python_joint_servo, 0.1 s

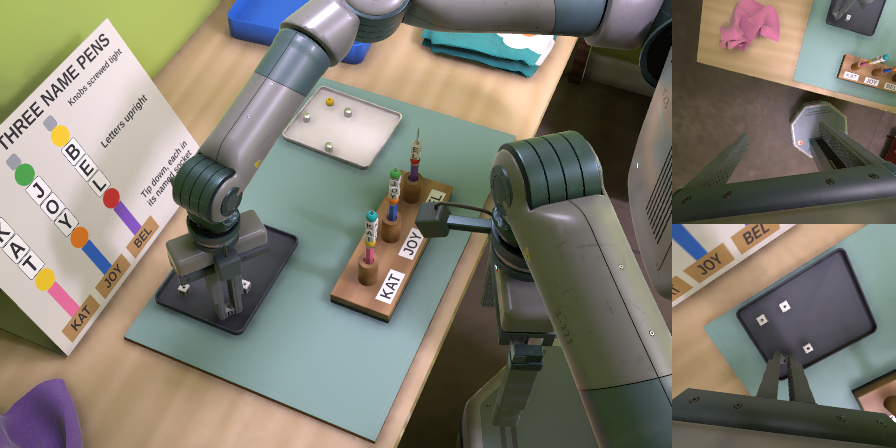R joints 97 0 -118 63 -70 69 -61, 698 45 28, 0 0 -100, -87 -49 0, 14. L joints 132 62 -94 133 127 -101 73, 363 300 332, 0 0 -100, 0 -100 0, 128. Torso joints 625. Base. Camera 513 771 1098, 2 -64 -77, -100 -3 0
right.servo_j([1.697, -0.005, -2.056, 1.096, -1.222, 1.208, -1.072])
right.gripper.move(0.014)
left.servo_j([2.302, 1.089, -1.636, 2.319, 2.221, -1.758, 1.283])
left.gripper.move(0.128)
torso.move(0.625)
base.move(0.000, 0.000, 0.000)

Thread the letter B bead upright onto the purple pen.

right.servo_j([1.722, 0.008, -2.048, 1.125, -1.215, 1.219, -1.060])
right.gripper.move(0.011)
